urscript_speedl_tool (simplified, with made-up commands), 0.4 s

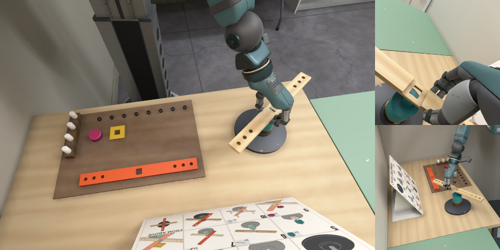R 199 460 305, 3 100 4, 70 0 -71, 30, tips 15 23 124, 23 68 125, 6 68 125. Base. Camera 605, -4 86 52, 100 5 0

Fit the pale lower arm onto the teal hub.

speedl(in_tool([-0.003, -0.015, 0.018, 0.01, 0.06, 0.08]), a=5)
rq_move(215)
set_thumb([0.000, 0.000, 0.000])
set_index([0.000, 0.000, 0.000])
set_middle([0.000, 0.000, 0.000])
set_base([0.000, 0.000, 0.000])
